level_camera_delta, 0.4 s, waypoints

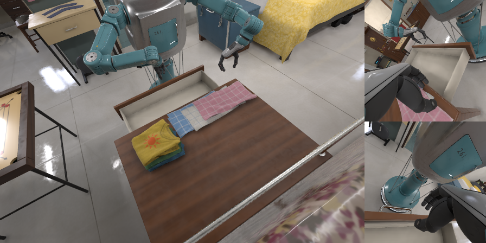R -210 662 844, 4 100 -4, 6 3 100, 37, tips 15 21 125, 22 73 125, 4 73 126. L 186 612 791, 7 99 -10, 99 -5 15, 45, tips 15 -17 124, 21 -76 125, 4 -76 125. Base. Camera 1430, -10 81 58, 99 12 0

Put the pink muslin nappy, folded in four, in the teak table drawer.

R584480478505543504505t501497500i500503500m500503500 L507507484504482505501t500500500i500501500m500500500 B500500500
